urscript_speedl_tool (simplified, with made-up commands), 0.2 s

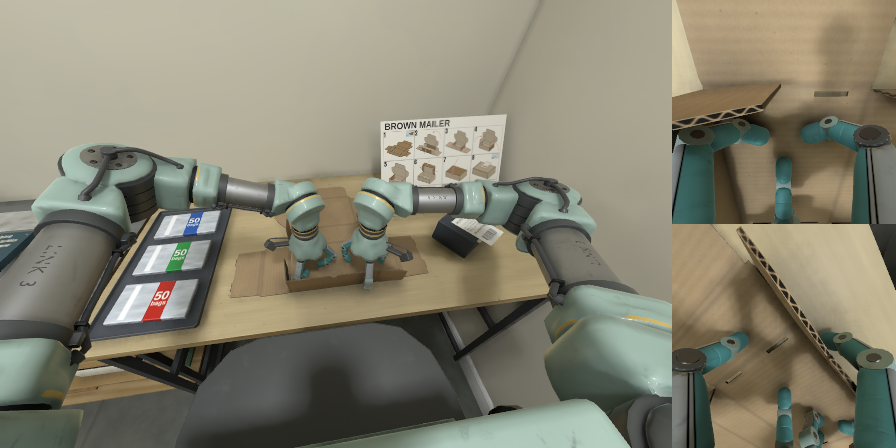R 79 518 344, 0 100 2, -88 0 -47, 88, tips 0 -53 146, 45 26 147, -44 26 145. L -70 534 354, 0 100 1, -62 -1 79, 36, tips 0 28 130, 22 -13 129, -22 -13 129. Base. Camera 533, 0 71 70, 100 0 0

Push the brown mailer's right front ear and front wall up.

right: speedl(in_tool([0.000, 0.000, 0.000, 0.00, 0.00, 0.00]), a=5)
right: rq_move(98)
right: set_thumb([0.000, 0.000, 0.000])
right: set_index([0.000, 0.000, 0.000])
right: set_middle([-0.005, -0.001, 0.006])
left: speedl(in_tool([-0.002, 0.004, -0.030, 0.00, 0.00, 0.00]), a=5)
left: rq_move(177)
left: set_thumb([0.000, 0.000, 0.000])
left: set_index([0.003, 0.000, 0.005])
left: set_middle([-0.003, -0.003, 0.006])
set_base([0.000, 0.000, 0.00])
